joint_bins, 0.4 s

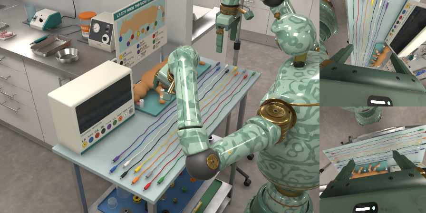R joints 147 8 -89 80 -90 131 -149, 348 10 400, 0 0 -100, 0 100 0, 110. L joints 102 77 -45 116 -118 131 -92, 391 340 331, 40 -28 -88, 91 3 40, 110. Torso joints 313. Base. Camera -141 1184 1003, 46 -67 -58, -83 -55 -2

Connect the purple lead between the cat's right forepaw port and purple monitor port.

127 128 129 128 127 129 128 255 169 126 56 150 112 135 74 255 128 128 128 128
